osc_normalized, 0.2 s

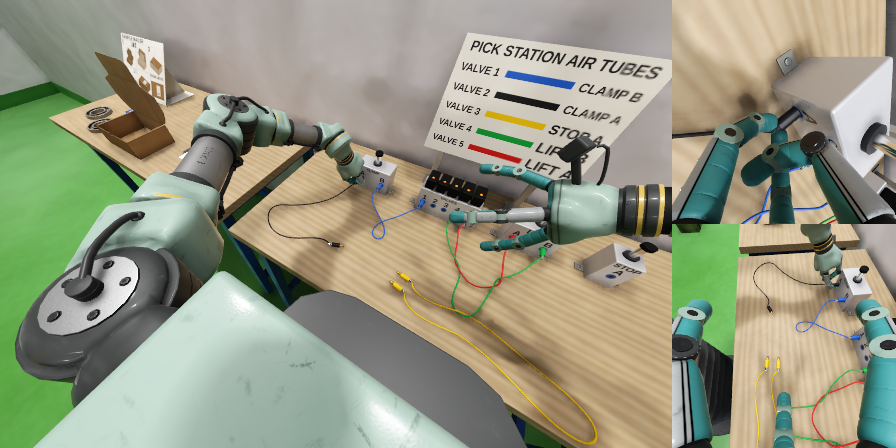R 434 -28 318, 9 81 -59, 83 -38 -40, 142, tips 0 -82 147, 71 41 147, -71 41 147. L 677 320 54, 49 -13 -86, 87 8 48, 22, tips 0 -28 100, 9 -12 148, -10 -11 147. Base. Head 33 52. Camera 86 43 608, 52 33 -79, 54 -84 0

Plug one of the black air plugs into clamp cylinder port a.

[0.006, -0.001, -0.002, 0.000, 0.000, 0.000, -1.00, 0.000, 0.000, 0.000, 0.000, 0.000, 0.000, 0.000, 0.000, 0.000, -0.049, -0.004, -0.020, -0.006, 0.004, 0.003, 0.95, 0.000, 0.000, 0.000, 0.000, 0.000, 0.000, 0.000, 0.000, 0.000, 0.002, 0.000, -0.002, 0.000, 0.000]
